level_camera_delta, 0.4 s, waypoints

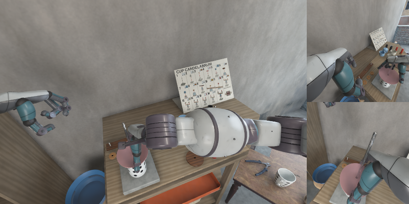R -129 482 330, -30 95 -8, -31 -1 95, 88, tips 21 -15 151, 22 130 153, 9 56 79. L -351 306 341, 41 91 -8, -20 1 -98, 29, tips 24 -24 133, 24 -92 135, 9 -54 93. Camera 652, -6 59 80, 100 10 0

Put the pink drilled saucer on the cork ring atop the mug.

R519493506500500500501t500499500i500500500m500500500 L500500500500500500501t500500500i500500500m500500500
